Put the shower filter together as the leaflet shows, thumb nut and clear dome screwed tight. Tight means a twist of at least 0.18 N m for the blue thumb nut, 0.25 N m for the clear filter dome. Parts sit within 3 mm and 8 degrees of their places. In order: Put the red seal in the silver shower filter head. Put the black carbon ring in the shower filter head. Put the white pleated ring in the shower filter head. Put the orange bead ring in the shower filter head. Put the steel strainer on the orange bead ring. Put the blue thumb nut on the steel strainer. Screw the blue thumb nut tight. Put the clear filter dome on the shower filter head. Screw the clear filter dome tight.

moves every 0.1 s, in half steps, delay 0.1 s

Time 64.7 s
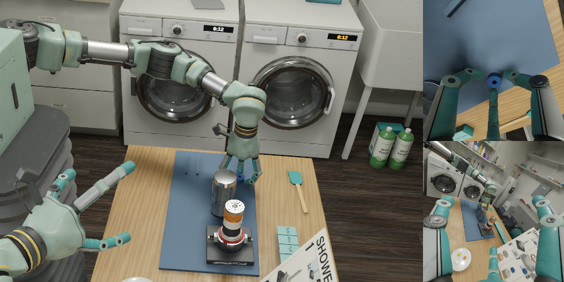C536 R469637397552512584585500448142t500418647i571541647m429541647e397685335 L537717508500600500511500599039t500527646i524486647m476486646e478651548

Lt500488500i489506500m510506500
Lt500498499i496502498m504502498
Lt500494496i491505494m508505495
Lt500490494i487508491m513508492
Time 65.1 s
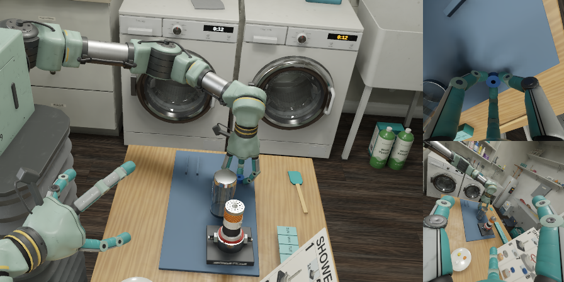C536 R469637397552512584585500448142t500418647i571541647m429541647e397685335 L537717508500600500511500599024t500519647i517490648m483490647e478651548

hold
Li488507494
hold
hold
L498492502
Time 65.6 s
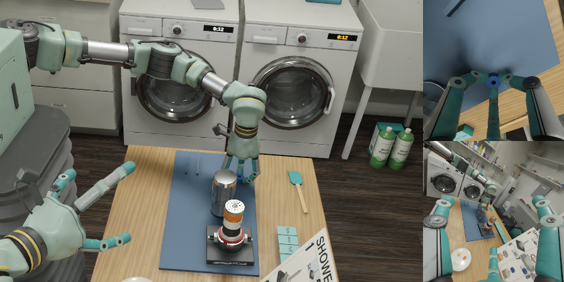C536 R469637397552512584585500448142t500418647i571541647m429541647e397685335 L537717508500600500511500599022t500519646i516491646m483491646e478651548

L498482502498498498500
L498458502495492492500
L496434500493482482500
L492404495488470469500
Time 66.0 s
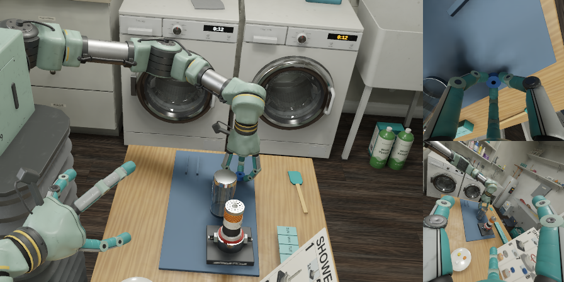C536 R469637397552512585585500448142t500418647i571541647m429541647e397685335 L537712508504600498507501600022t500519646i516491646m483491646e477649551

L489388483481458455500
L483386455473450448500
L479396425467446448500
L475412393465446458500
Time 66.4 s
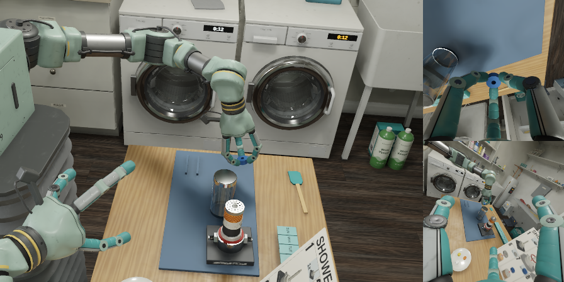C536 R468637397552512585585500448142t500418647i571541647m429541647e397685335 L536694502532594491484515597022t500519646i516491646m483491646e472648561

L476424371466446474500
L477432359474446500500
L479436355481444523500i489508494
L481444353489444545500
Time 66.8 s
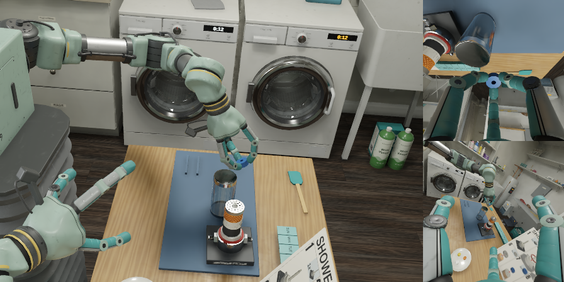C536 R469637397552512584585500448142t500418647i571541647m429541647e397685335 L533683480542590488456531584022t500519646i516491646m483491646e479647548

L479456353496444558500
L479474361502448560500
L480488373506454556500
L484498405507464540500
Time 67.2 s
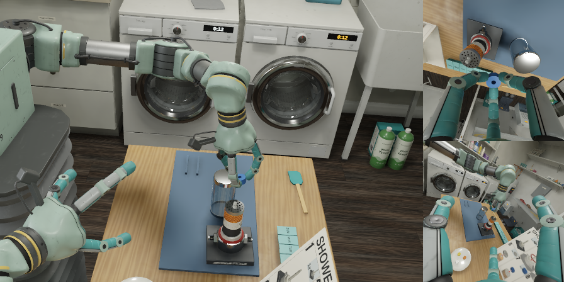C536 R469637396552512584585500448142t500418647i571541647m429541647e397685335 L530678456512599496425512565022t500519646i516491646m483491646e486636517

L488500439506476526500
L492500470503486514500
L495500488
hold
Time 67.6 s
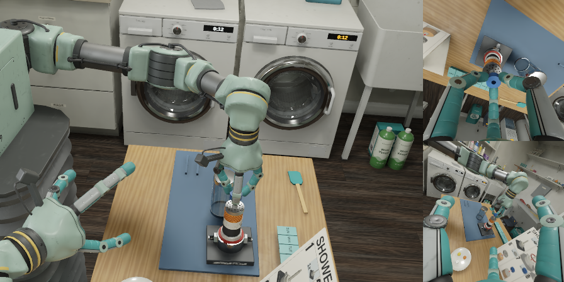C536 R469637396552512584585500448142t500418647i571541647m429541647e397685335 L528678448500600500418500557022t500519646i516491646m483491646e485633503

L498498500500498500500
hold
hold
hold
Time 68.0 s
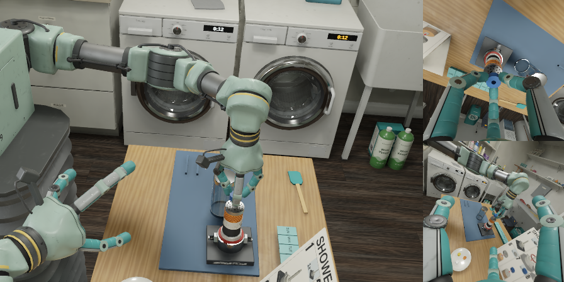C536 R469637396552512584585500448142t500418647i571541647m429541647e397685335 L528679447500600500417500556022t500519646i516491646m483491646e485633502

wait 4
L498496504
hold
hold
L496498504
L496502502
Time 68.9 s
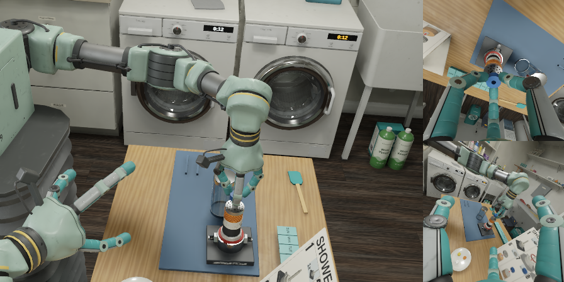C536 R469637396552512585585500448142t500418647i571541647m429541647e397685335 L529678447500600500417500556022t500519646i516491646m483491646e485633502

L496506502
L496508500
L496508500
L496510502t500490495i490508495
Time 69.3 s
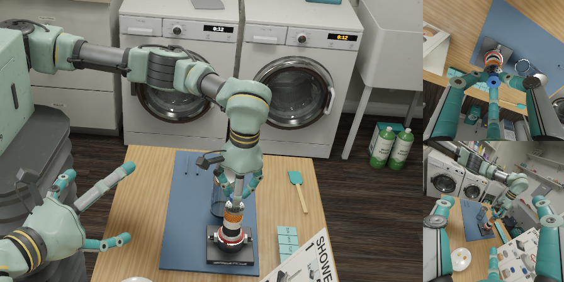C536 R469637396552512585585500448142t500418647i571541647m429541647e397685335 L528680447500600500417500556022t500519646i516491646m483491646e485634502

L496510502
L496510504
L496510504
L496510504
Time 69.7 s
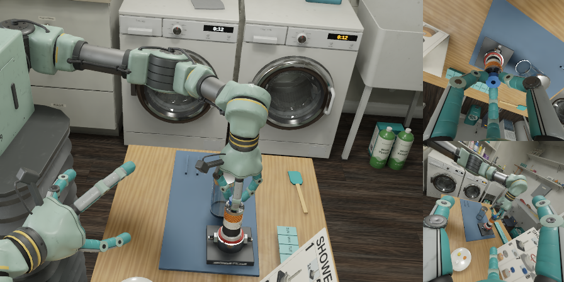C536 R469637396552512584585500448142t500418647i571541647m429541647e397685335 L528682447500600500417500556022t500518646i517491646m484490646e485635502

hold
L496502502i488507494m511508494
hold
hold
L496500504500544500500
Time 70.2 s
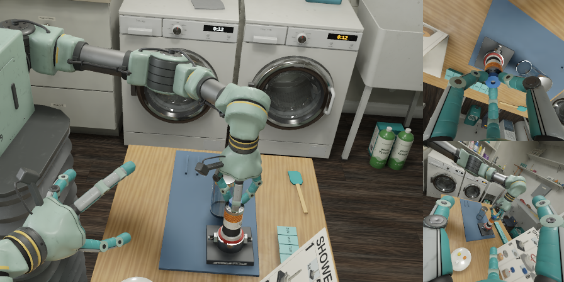C536 R469637396552512584585500448142t500418647i571541647m429541647e397685335 L528683447500600500417500556022t500518645i517491646m484490646e485636503

L496500504500590500500
L498498504500626500500
L498498504500638500500
L498498504500640500500
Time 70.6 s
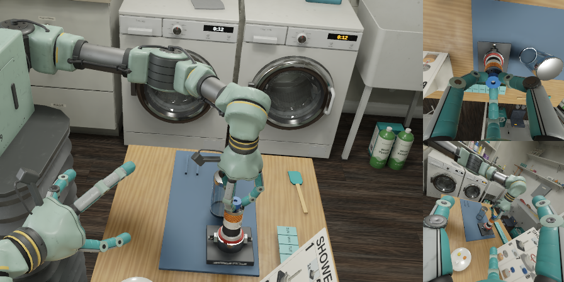C536 R469637396552512584585500448142t500418647i571541647m429541647e397685335 L528683447500600500461500592022t500518645i516490646m483491646e485633503

L498498504500640500500
L496500504500640500500
L498498504500640500500
L498498504500640498500
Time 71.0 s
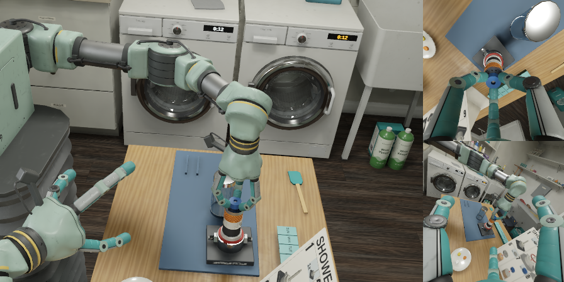C536 R469637396552512584585500448142t500418647i571541647m429541647e397685335 L528683447499600500540500592022t500518645i516490646m483491646e485629503

L498498504500640498500e499490492
L496498504500642498500
L498498504500642500500t500491496i490509494m513507493
L498498504500642500500
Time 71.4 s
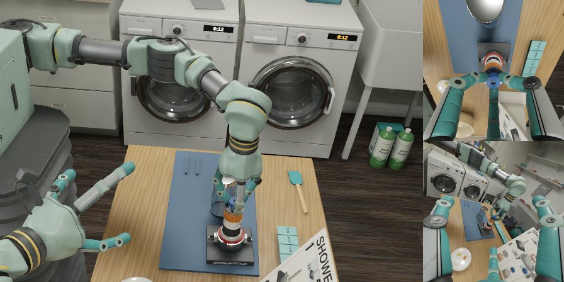C536 R469637396552512585585500448142t500418647i571541647m429541647e397685335 L528683447500600500594500535022t500518645i516490646m483491646e485627503

L498498504500640500500
L498498504498640500500
L498498504498640500500
L498498504498640498500
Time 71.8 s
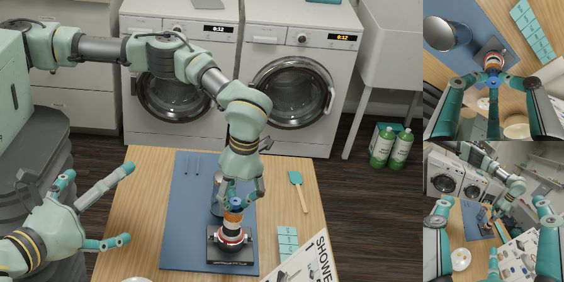C536 R469637396552512585585500448142t500418647i571541647m429541647e397685335 L528683447499600500590501457022t500518645i516490646m483491646e485624503

L498498504500640498500
L498498504500640498500
L498498502500642498500m513506494
L498498504500642500500
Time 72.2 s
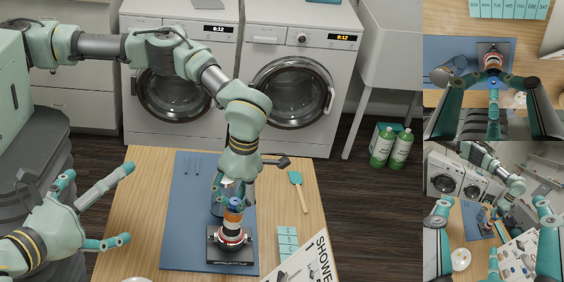C536 R469637396552512585585500448142t500418647i571541647m429541647e397685335 L528683447500600500532500405022t500519646i516491646m483491646e485621503

L496498504500642500500e499498490
L496498504500640500500
L496498502498640500500
L496498504498640500500
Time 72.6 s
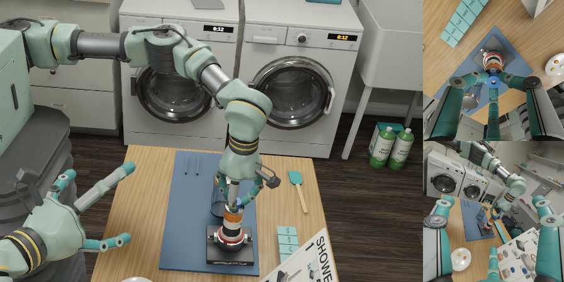C536 R469637396552512585585500448142t500418647i571541647m429541647e397685335 L528683447500600500454500411022t500519646i516491646m483491646e485620503

L496498504498634500500
L496498502500596500500
L496498502500554500500
hold
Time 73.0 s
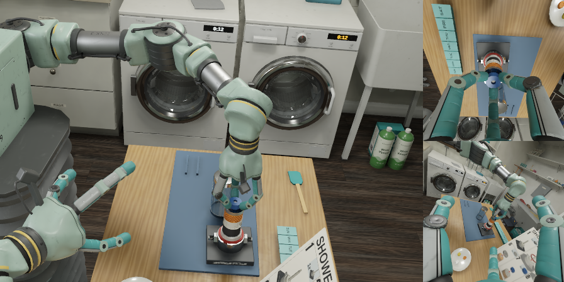C536 R469637396552512585585500448142t500418647i571541647m429541647e397685335 L528683447499600500412500453022t500519646i517491646m484491646e484619503

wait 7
Lt500495498i494504497m506503497
Lt500501500i499500500m501500500
Lt500502500i501499500m499499500
L496498502t500503500i502499500m498499500
Lt500503500i503499500m498499500
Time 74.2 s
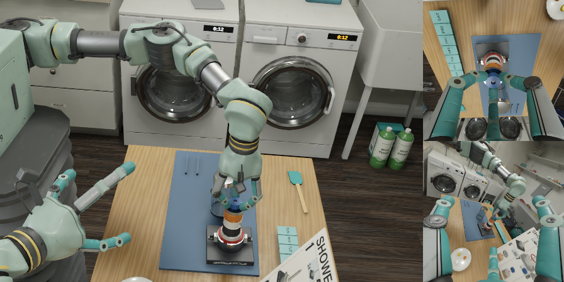C536 R469637396552512585585500448142t500418647i571541647m429541647e397685335 L528683447499600500410499456025t500520646i518490646m483489646e484619503

Lt500502500m498499500
hold
Li501499500
L496498502500476500500t500501500i501499500m498499500
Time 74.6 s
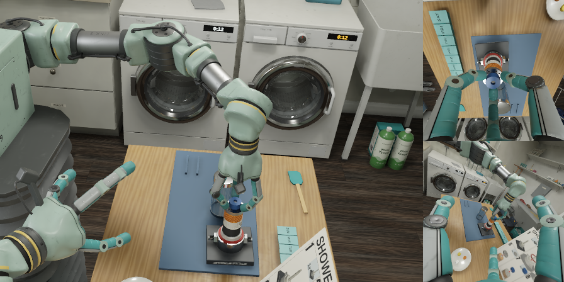C536 R469637396552512584585500448142t500418647i571541647m429541647e397685335 L528683447499600500410499456030t500523646i521489646m481488646e484619503

L496496502500434500500t500502500
L496496502500394500500t500502501i501499500
L498496504500372500500m499500501
L498498504500366500500
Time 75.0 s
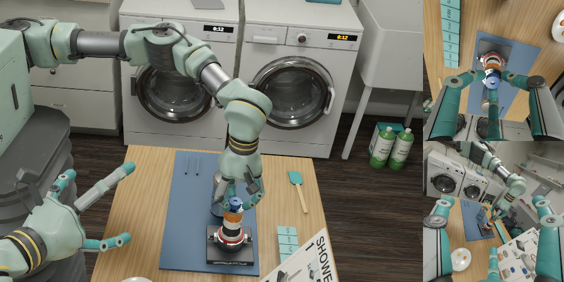C536 R469637396552512585585500448142t500418647i571541647m429541647e397685335 L528683447499600500441500420034t500525646i522488646m479488646e484619503

L498498504500364500500e502518496
L498496504500364500500
L496496504500362500500
L496498504500362500500
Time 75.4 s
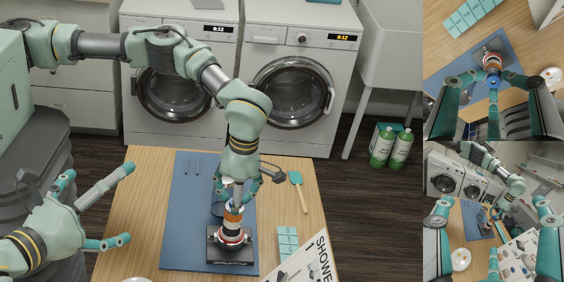C536 R469637396552512584585500448142t500418647i571541647m429541647e397685335 L528683447499600500514500401034t500525647i522488646m478488647e485621503

L496498502502362500500
L496498502502364500500
L496496502500364500500
L496496502500364500500e501520492
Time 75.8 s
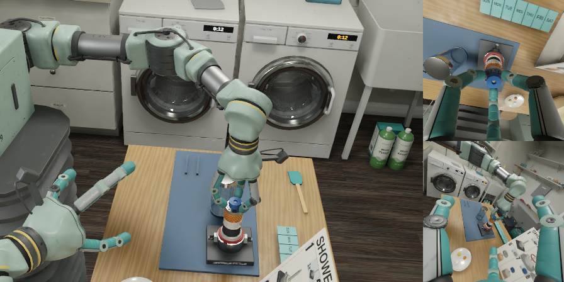C536 R469637396552512585585500448142t500418647i571541647m429541647e397685335 L528683447500600500580500440034t500525647i522488646m478488647e485623503

L498496504500362500500
L498498504500362500500
L498498502500362500500
L496498502500364500500
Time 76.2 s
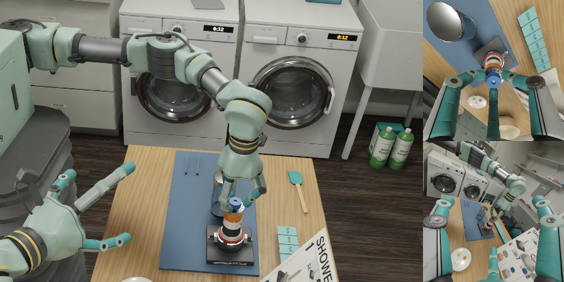C536 R469637397552512585585500448142t500418647i571541647m429541647e397686335 L528683447500600500599500514034t500525647i522488646m478488647e485626504

L496498502500364500500
L496496502500364500500
L496496504500362500500e501522490
L496496504500362500500
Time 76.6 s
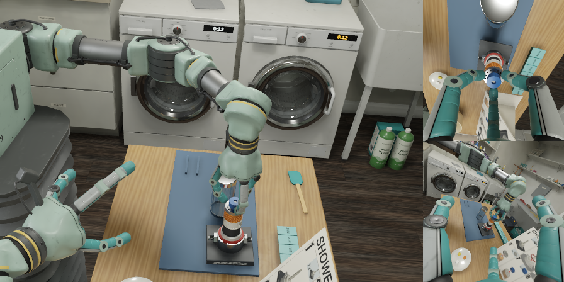C536 R469637396552512585585500448142t500418647i571541647m429541647e397685335 L528683447500600500560500580034t500525647i522488646m478488647e485628504

L496498504500362502500
L498498502500362500500
L498498502500364500500
L498496502500364500500
